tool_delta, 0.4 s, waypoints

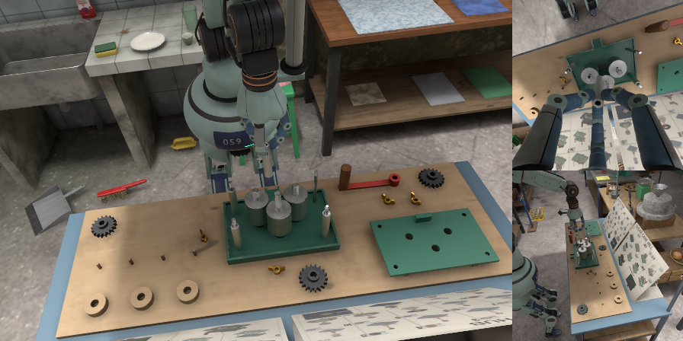R -22 528 550, 0 100 -1, 78 0 -62, 12, tips 0 -13 146, 12 7 145, -13 7 146. Base. Camera 795, -6 74 67, 100 8 0

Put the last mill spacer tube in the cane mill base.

R581558511499501500488t500508496i491496495m510493494 B500500500
